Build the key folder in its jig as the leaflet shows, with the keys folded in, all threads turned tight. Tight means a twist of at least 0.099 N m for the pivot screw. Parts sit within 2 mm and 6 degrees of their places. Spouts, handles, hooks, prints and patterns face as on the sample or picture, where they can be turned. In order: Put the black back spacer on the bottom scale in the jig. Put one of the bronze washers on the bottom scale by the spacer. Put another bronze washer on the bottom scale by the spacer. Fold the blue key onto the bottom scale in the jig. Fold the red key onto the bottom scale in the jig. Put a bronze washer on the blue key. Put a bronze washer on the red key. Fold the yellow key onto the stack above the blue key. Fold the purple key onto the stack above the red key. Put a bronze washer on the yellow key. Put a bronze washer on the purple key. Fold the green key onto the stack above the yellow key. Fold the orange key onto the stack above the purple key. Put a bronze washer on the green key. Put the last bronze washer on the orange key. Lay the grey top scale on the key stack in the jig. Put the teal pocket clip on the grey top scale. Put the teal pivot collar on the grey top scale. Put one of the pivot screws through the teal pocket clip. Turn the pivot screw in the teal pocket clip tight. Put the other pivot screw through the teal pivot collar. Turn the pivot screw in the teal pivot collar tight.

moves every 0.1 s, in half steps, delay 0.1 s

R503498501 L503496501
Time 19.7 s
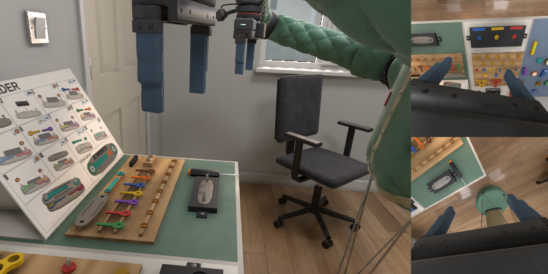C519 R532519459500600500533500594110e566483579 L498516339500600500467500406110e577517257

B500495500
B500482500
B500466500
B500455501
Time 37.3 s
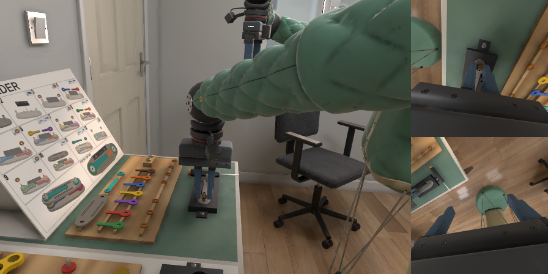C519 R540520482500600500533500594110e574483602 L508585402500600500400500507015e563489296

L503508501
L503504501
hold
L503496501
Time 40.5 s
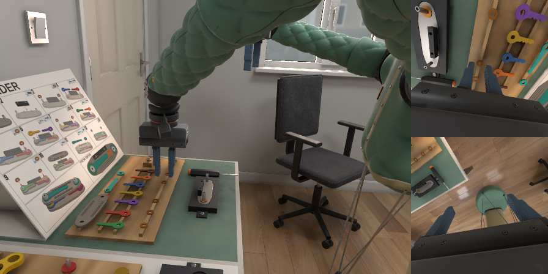C519 R540520482500600500533500594110e574482602 L482582422500600500400500507023e540472322

L502512499
L502516499
L503516501
L503510501
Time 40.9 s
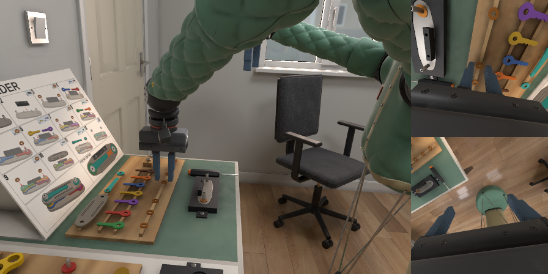C519 R540520482500600500533500594110e574482602 L482586421500600500400500507023e539473323

L503504501
L503500501
hold
L503496501500502500477
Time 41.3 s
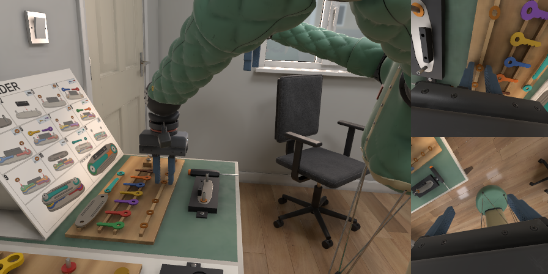C519 R540520482500600500533500594110e574482602 L482587421500600500400500507023e539473323

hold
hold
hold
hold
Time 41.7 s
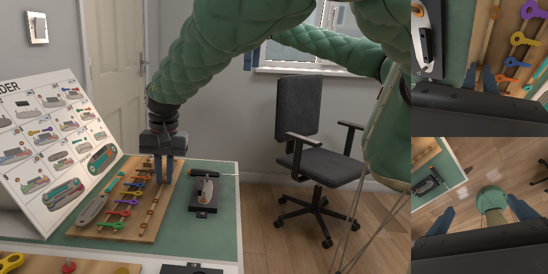C519 R540520482500600500533500594110e574482602 L482587421500600500400500508015e539473323

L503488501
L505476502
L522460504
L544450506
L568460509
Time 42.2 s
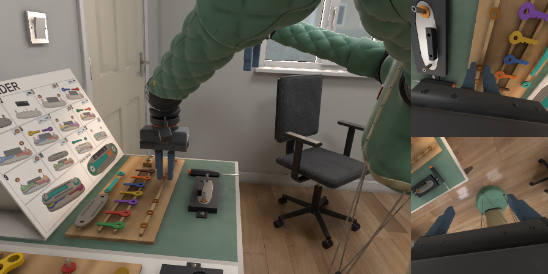C519 R540520482500600500533500594110e574482602 L485581422500600500400500508016e542471321

L583478512e511500487
L593494514e508504489
L589504514e503504494
L566512510e496502505
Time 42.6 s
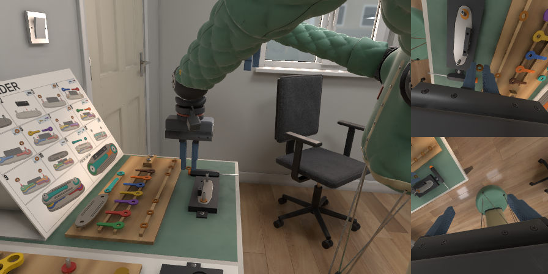C519 R540519482500600500533500594110e574483602 L502578424500600500400500508015e546471317

L540516508e489506508
L518510504
L507504501
hold
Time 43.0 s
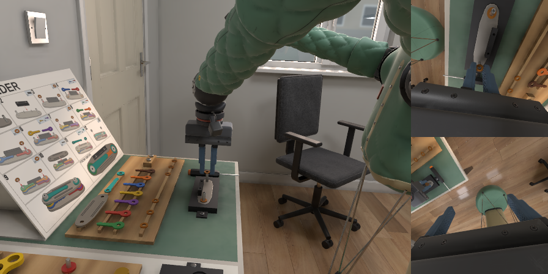C519 R540520482500600500533500594110e574483602 L509581425500600500400500508015e545471317

hold
hold
L504496503
L502498504
L502500504
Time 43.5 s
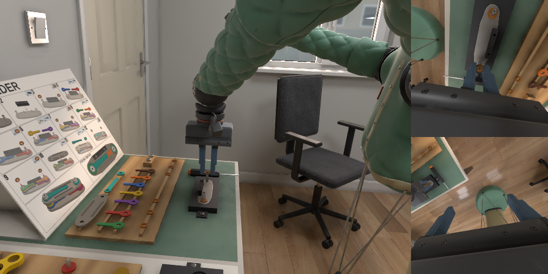C519 R540519482500600500533500594110e574482602 L510581425500600500400500508015e545471317

L503502501
L503504501
L503506501
L503508501
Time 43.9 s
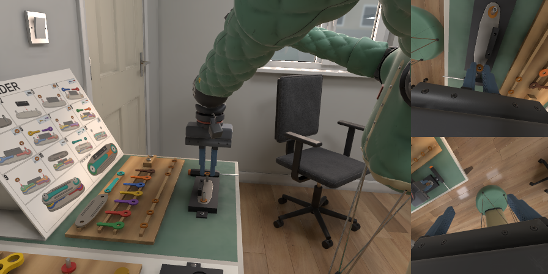C519 R540520482500600500533500594110e574482602 L510582426500600500400500508015e545471318

L503508501
L503506501
L503506501
L503508501
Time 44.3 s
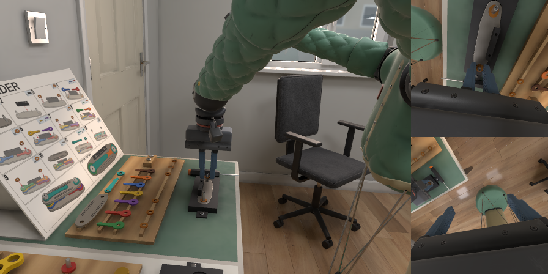C519 R540520482500600500533500594110e574482602 L510584426500600500400500508015e544472318

L503508501
L503508501
L503506501
hold
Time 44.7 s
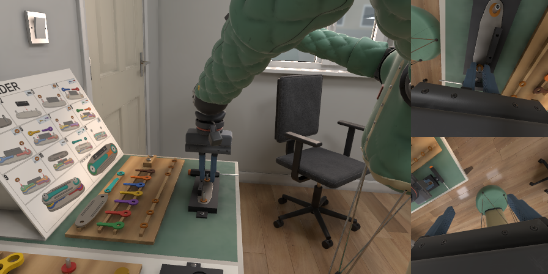C519 R540520482500600500533500594110e574482602 L510587426500600500400500508015e543472319

hold
L503500501498500501510
L503500501500500500508
L503500501500500500500
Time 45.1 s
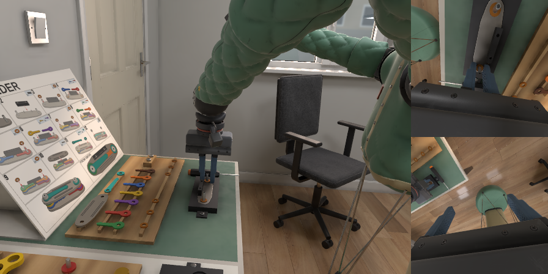C519 R540519482500600500533500594110e574482602 L510587426500600500400500508018e543472319

hold
L503498501
L503492501
L503482501
L503468501
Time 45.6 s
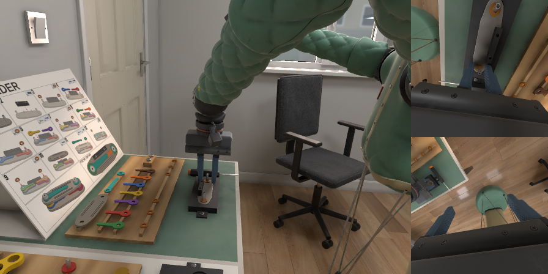C519 R540520482500600500533500594110e574483602 L510586426500600500400500508023e543472319

L503460501500498500500
L492464497500488500500
L479472495500474500506e500498500
L453480489500446500500e493500508
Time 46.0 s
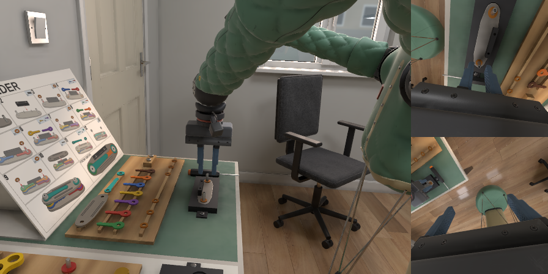C519 R540519482500600500533500594110e574482602 L508579425500600500400500502023e546470317

L428486484500420500500e488496515
L413490480500404500500e483492523
L413494480498400501500e478492527
L413496480498400501500
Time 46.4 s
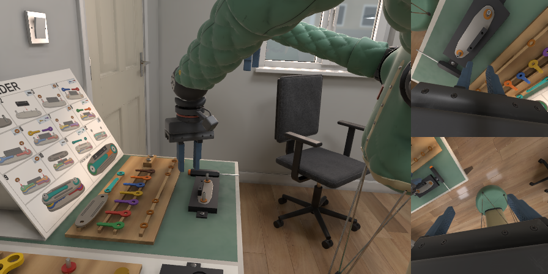C519 R540520482500600500533500594110e574483602 L493577422500600500415501447029e544469320

L413500480499400503500
L415504480501404502500
L425508483501414502500
L446512488500436500500
